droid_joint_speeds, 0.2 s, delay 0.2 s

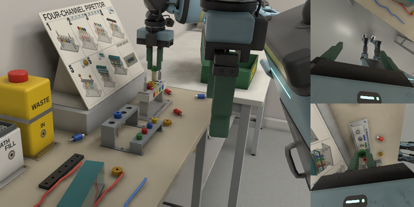R joints 147 79 -115 97 -84 96 -59, 443 -516 153, -1 -1 -100, -97 25 1, 21. L joints 7 129 60 129 -40 90 -114, 291 222 325, 0 0 -100, 0 -100 0, 110. Torso joints 414. Base. Camera 330 660 502, 8 -92 -38, -99 -10 4

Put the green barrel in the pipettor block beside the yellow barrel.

[-0.17, 0.00, -0.05, -0.02, -0.05, -0.20, -0.02, 1.00, -0.02, 0.03, 0.00, -0.02, -0.01, -0.01, -0.01, 0.00, 0.000, 0.000, 0.000, 0.00]
